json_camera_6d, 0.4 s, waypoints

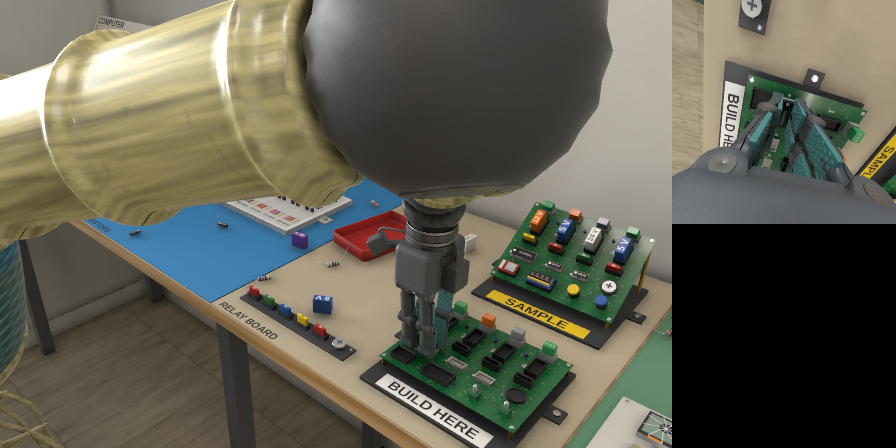R 120 149 821, 1 89 46, 68 -34 65, 14. Base. Camera 556, 0 -89 -46
{"arm": {"position": [0.120, 0.149, 0.821], "rotation": [-0.732, -0.311, 0.606, 0.681, -0.344, 0.647], "gripper": 0.014}, "base": [0.000, 0.000, 0.000]}

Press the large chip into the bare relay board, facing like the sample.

{"arm": {"position": [0.120, 0.149, 0.822], "rotation": [-0.735, -0.310, 0.603, 0.678, -0.341, 0.651], "gripper": 0.008}, "base": [0.000, 0.000, -0.001]}
